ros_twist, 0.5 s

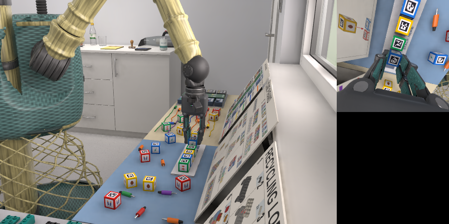R 513 -604 754, -1 -1 -100, -85 53 0, 29. Base. Camera 112 -1584 1168, 29 91 -29, 95 -30 0

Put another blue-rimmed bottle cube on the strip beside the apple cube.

twist: {linear: {x: 0.001, y: 0.001, z: -0.031}, angular: {x: 0.00, y: -0.01, z: 0.00}}
gripper: {position: 0.044}
cmd_vel: {linear: {x: 0.000, y: 0.000}, angular: {z: 0.000}}
